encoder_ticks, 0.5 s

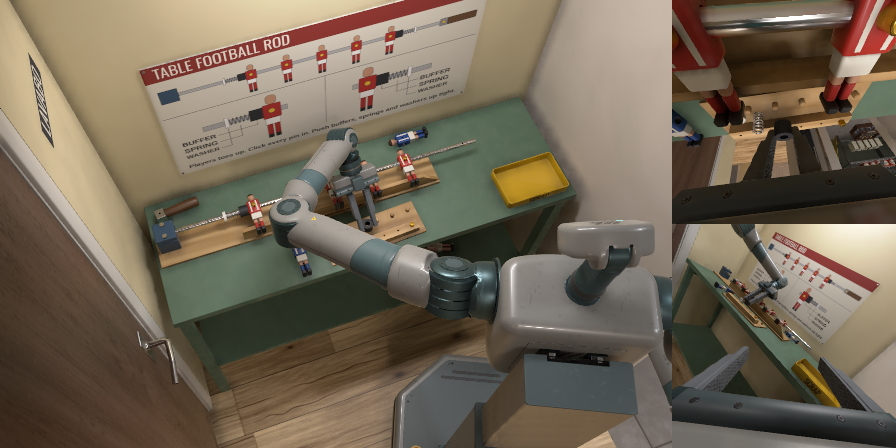R joints -36 24 -5 134 -92 35 -101, 345 -101 113, 60 79 -12, 73 -48 48, 128. L joints 52 62 -70 84 106 -101 49, 425 425 65, -57 -34 -75, 49 -87 2, 30. Torso joints 822. Base. Camera -482 414 1791, 46 5 -89, 10 -100 -1
1643,2325,1992,3572,1000,2442,901,128,2645,2750,1252,3009,3257,898,2610,30,822,0,0,2048

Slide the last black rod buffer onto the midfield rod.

1643,2325,1992,3573,998,2442,902,128,2684,2716,1344,3072,3290,987,2386,0,822,0,0,2048
